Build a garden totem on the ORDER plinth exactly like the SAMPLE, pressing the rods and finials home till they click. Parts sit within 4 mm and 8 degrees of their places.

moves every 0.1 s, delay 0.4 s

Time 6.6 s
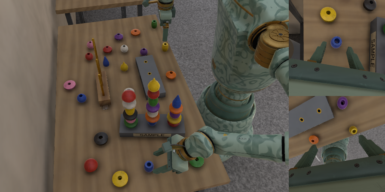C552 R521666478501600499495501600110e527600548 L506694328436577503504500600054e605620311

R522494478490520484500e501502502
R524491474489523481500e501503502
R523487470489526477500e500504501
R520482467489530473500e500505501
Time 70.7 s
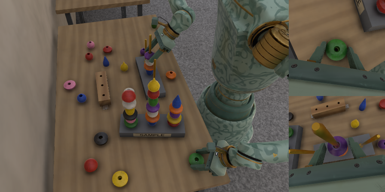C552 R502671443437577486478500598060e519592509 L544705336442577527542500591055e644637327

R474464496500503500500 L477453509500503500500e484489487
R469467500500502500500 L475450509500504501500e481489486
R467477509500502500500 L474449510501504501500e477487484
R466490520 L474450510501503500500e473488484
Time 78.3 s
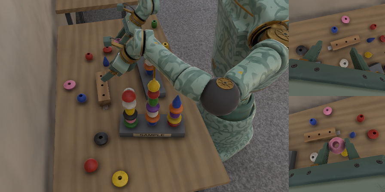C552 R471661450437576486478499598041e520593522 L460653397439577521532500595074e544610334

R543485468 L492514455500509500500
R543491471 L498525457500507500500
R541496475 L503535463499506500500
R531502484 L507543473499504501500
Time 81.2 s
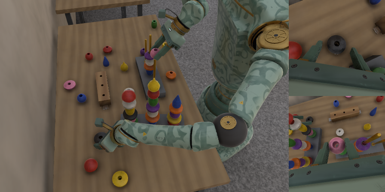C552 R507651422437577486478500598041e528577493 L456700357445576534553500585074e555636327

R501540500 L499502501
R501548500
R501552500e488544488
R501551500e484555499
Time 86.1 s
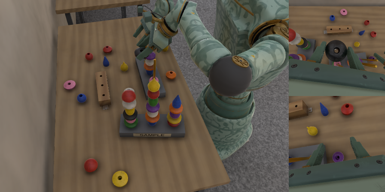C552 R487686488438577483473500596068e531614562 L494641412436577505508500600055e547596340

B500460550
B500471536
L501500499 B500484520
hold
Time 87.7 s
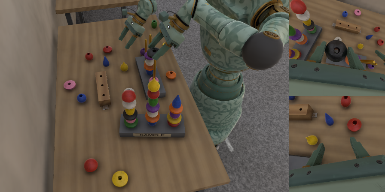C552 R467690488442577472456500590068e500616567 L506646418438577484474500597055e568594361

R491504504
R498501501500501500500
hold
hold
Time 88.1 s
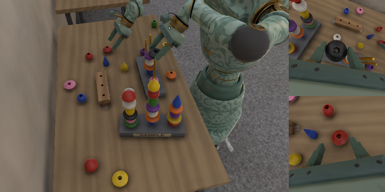C552 R453695494440577477464500593068e500617567 L507649421439577481470500595055e564593365

hold
hold
hold
L501500500
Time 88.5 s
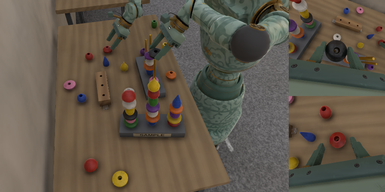C552 R452696494440577478466500594068e499618567 L507649421439577481470500595055e564593364

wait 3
R495505499 L500507500
R489511497 L499515500
R488516495 L499518500
R490517496 L500517500
R493513498 L501522500
R497508499500500500479 L501529500
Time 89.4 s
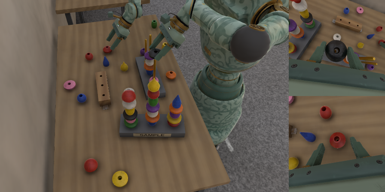C552 R451698494440577478466500594068e499619565 L507652420439577481470500595055e563596364

L501539500
L501546501
L502540501
L502528500
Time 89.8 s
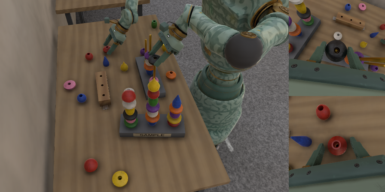C552 R447703493440577478466500594068e498622562 L506659420439577481470500595055e562600364

L501518500
L501512501500500500510
hold
hold
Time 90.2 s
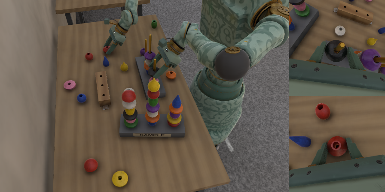C552 R446704492440577478466500594049e497623561 L506678420439577480470500595055e558614365

hold
R501498500 L500498500
R504491498 L499491499500498500500
R508482495 L496482497500496500500
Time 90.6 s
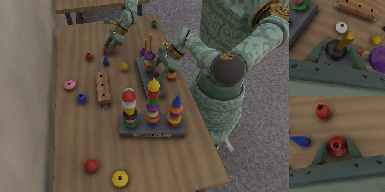C552 R446704492440577478466500594049e498623561 L506682420439577480470500595065e558617365

R518473489500499501500e500484501 L486473491500493500500
R527467484500498501500 L475468485500490500509
R534464480500497500500 L466469479500488500500
R538463479 L461472476500488500500
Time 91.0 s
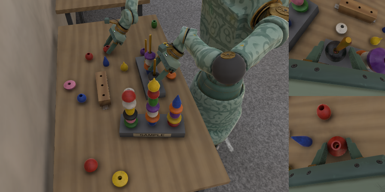C552 R447702492440577478466500594049e498622562 L506680420439577479468500595065e558616365

R538462478500498500500e497477489 L459474473499488500500
R537461479 L459475471499488501500e494488509
R537459480 L460476468500489501500
R536458480 L463475467500490501500
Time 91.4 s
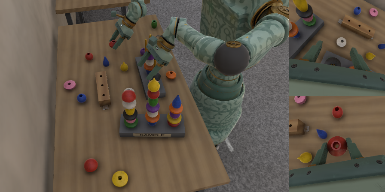C552 R459689485440576476463500593049e498615562 L495668413443577471454500589074e557608367

R538460478500501499500 L466476464499491500500
R540464478 L468477460499493500500
R541470478 L472479456500494501500
R540477478500499500500 L477482452499496501500
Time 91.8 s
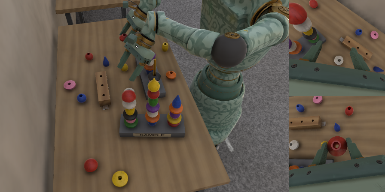C552 R476670476440576475462500592049e497602555 L476656399450577461439500579074e555603371

R532487481 L483487449499498501500
R521497486 L488493446
R511501492 L494500444
L500506444499502500500
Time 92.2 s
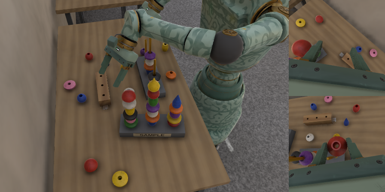C552 R492658467440576476462500593049e498589541 L464647381454577457432500573074e553603372

L504512446499504500500e514510483
L508516448499505501500
L511522451500506501500
L514528456500507500500
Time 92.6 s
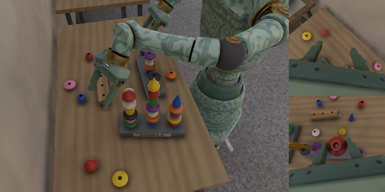C552 R498657463440576475462500592049e499587534 L460647358453577457432500573074e557607367

L516535462500508500500
L518540469500509500500
L519544476500509500500
L520547482500509500500e520520488
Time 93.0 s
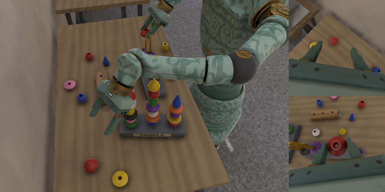C552 R498657463440576475462500592049e499587534 L464656337450577461439500579074e564613360

L519548486500510501500e519519490
L519549488500510500500
L517546489500509500500
L515542490500508500500
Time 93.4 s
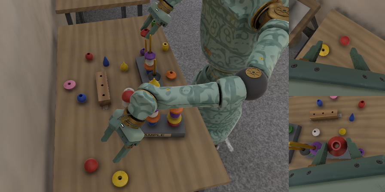C552 R498657463441577475462500592049e499587534 L471672327445577467448500585074e571620355

L511531490500507500500
L506520492500505500500
L502509495
hold
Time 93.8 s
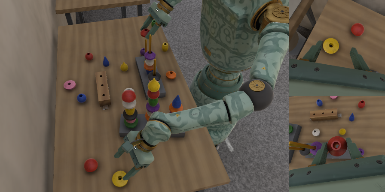C552 R498657463441577475462500592049e499587534 L478692322441577474460500592074e578629352

hold
hold
R500506501 L495502499
R500512501 L489505497
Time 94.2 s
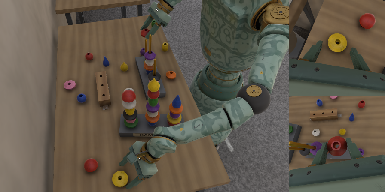C552 R498657463441576475462500592049e499587534 L480700319440577478466500594074e578635353

R500515501 L487508497
R500516501 L489509496
R501522501 L493506497
R501529500 L497504499500500500478
R501540500 L499501500
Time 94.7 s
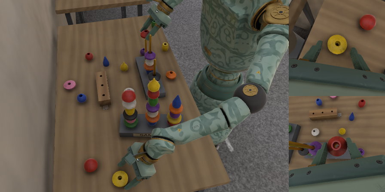C552 R498660463441577475462500592049e498589533 L478701318440577478466500594074e575636355

R501548501
R501550501e493545493
R501546501e495554502
R501533501e498547507
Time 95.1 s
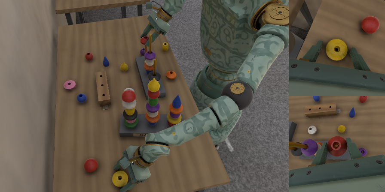C552 R497669463441577475462500592049e495595531 L474704317440577478466500594070e569640360

R501520501e499529507
R501510500e500515503
R500506500500500500510
hold
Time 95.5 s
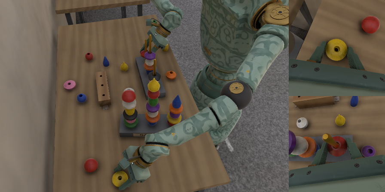C552 R498691463441577476462500592049e492619529 L474704317440577478466500594055e569640360

hold
hold
R502499501 L500498501
R508496504e501506503 L498491503
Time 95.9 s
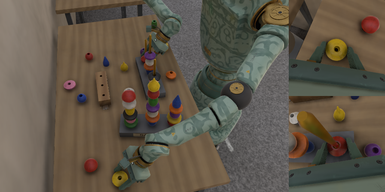C552 R497696463441577475462500592056e493623529 L474704317440577478466500594055e569640360

R515493508500501500500e501511506 L496482507500501500500
R518489515500502500500e501507506 L492470512500503500500
R517488521500504500500 L488462517500504500500
R502489526500506500500 L483457521500505501500
R485492530500507500495 L481455524500506501500
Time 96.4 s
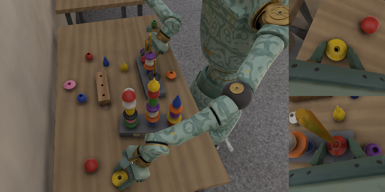C552 R499695464441577475462500592059e493624530 L474703317440577478466500594055e569639360

R471493532500507500500 L480455527500506500500e490477503
R463492533500507501500 L479455529500506500500
R460488535501505501500 L480457530500506500500
R460484536501503500500e515481554 L481460532500505500500
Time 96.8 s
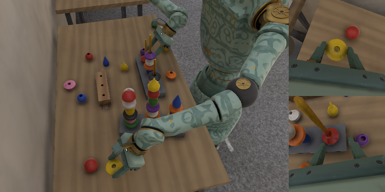C552 R504691472440577478467500594059e493625534 L469689324439577481470500596055e570632357

R462479537e521481555 L483462536500504500500
R465477538500499500500e527485555 L485465541500504500500
R472476538500496500500e532488553 L489469545
R479477537500494501500 L492475548
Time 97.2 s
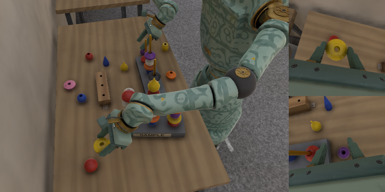C552 R488686487438577485476500597054e497618560 L459668337437577487480500598055e564621360

R487478534500492501500 L496481550
R493481532501491500500 L500485552e496484506
R498484530501491500500 L505489554e497484505
R501487529500491500500 L508492554e497486506
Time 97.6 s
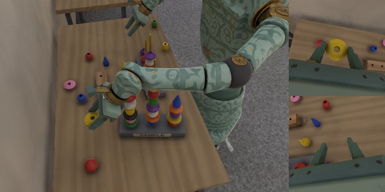C552 R474677503439577482473500596054e510613583 L454655355437577490484500599055e560614363

R504492529500491500500 L511495553
R506497530501490501500 L513496552501499500500
R511504530501490500500 L516499552
R515509529500490500500 L517499552
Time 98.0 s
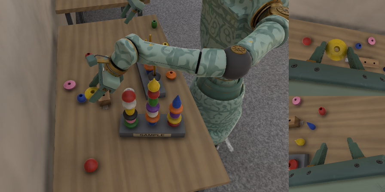C552 R472670516441577474461500592054e527615599 L454649377437577489484500599055e559608366

R519512528500489500500 L519500551
R523514527501488500500 L521500551500500500500e491488514
R527515526501488500500e549514507 L522500550e490485517
R529516525500488500500e549513504 L523500549
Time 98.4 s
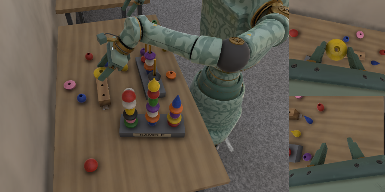C552 R475670528445577466448500585054e546622608 L460648399437577489483500599055e556604369

R532518524500487500500e547509502 L525501549
R534520523501486500500e544504499 L526501548500499500500e493493513
R537521522501485500500e543503496 L527501547e488487526
R539522521501484499500e541504494 L527502546500498500500
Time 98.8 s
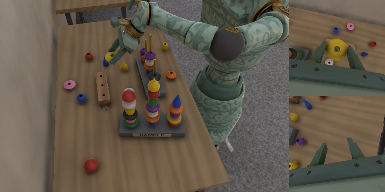C552 R484675537451577459436500577054e561626611 L467649418436576489483500599055e553600374

R540522520500484499500e538504492 L529503545
R538521518500484500500e531504491 L531504544501499499500
R530519513501487500500 L532508539501498499500
R518515506501491500500e509499498 L530511532500498500500
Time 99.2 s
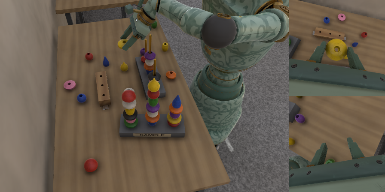C552 R498683547459576450422500563054e581629611 L478649438436576489482500598055e548595383

R508508502e501495501 L523512521
R503502501 L516512511
R501500500 L508507503
L503502500
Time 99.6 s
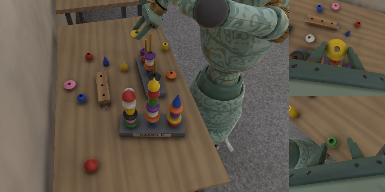C552 R513693554471576442410500544054e595630607 L492652458437577487479500598055e544588400

hold
L500499500500499500500
hold
hold
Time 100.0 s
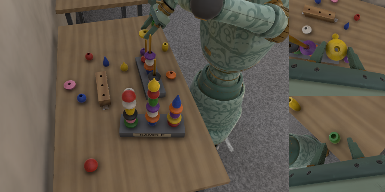C552 R514694554473577442409500542054e595629607 L497656462437576486479500598055e543588404

hold
hold
R500506491 L502503501
R498513483 L504507501
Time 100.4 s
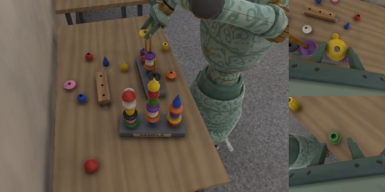C552 R514694554473577442409500542054e595629607 L497656462437577486478500598055e543588404

R496519480 L503509500
R496520483e484511503 L501509500
R497515489e488510501 L501511500
R498509495500500500478 L501515500
L501522500
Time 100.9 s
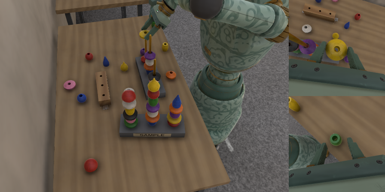C552 R514697551473577442409500542054e592630608 L498658462437576486478500597055e542588404

L501529500
L501540500
L501546501
L501538501
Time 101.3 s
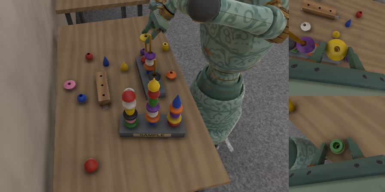C552 R512704546473577442409500542038e586634609 L498664462437576486478500597056e540593405

L501524501
L501514500
L501509500500501500510
L501504501
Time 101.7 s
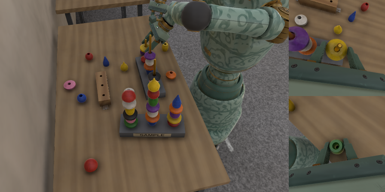C552 R512704546473577442409500542035e586634609 L498679462437576485477500597055e537602408

hold
hold
R500498499 L501498499
R497492496 L505491500500503500500
